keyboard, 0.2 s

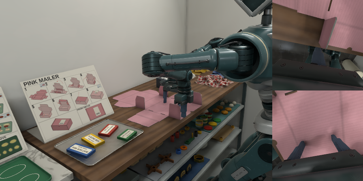R 191 544 1356, -7 99 -8, -75 0 67, 90. L 220 524 1134, 0 100 0, 66 0 75, 0. Base. Camera 1340, -1 32 95, 100 4 0

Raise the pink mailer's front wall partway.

R> f5 s1 L> a5 f1 w3
